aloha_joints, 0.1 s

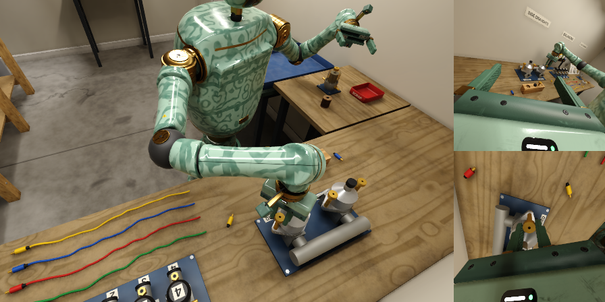R joints 90 46 -70 81 -144 128 67, 558 -318 149, 1 1 -100, -99 -17 -2, 24. L joints -1 49 50 130 -83 77 -39, 379 327 333, 63 -78 -7, -76 -63 16, 110. Torso joints 317. Base. Camera 656 -627 701, -47 49 -74, 70 71 3
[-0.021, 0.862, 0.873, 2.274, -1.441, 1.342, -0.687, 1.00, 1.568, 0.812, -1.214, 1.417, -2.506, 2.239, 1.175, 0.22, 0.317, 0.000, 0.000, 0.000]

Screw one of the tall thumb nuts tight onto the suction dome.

[-0.020, 0.863, 0.875, 2.278, -1.441, 1.341, -0.682, 1.00, 1.564, 0.813, -1.212, 1.417, -2.518, 2.252, 1.697, 0.00, 0.317, 0.000, 0.000, 0.000]
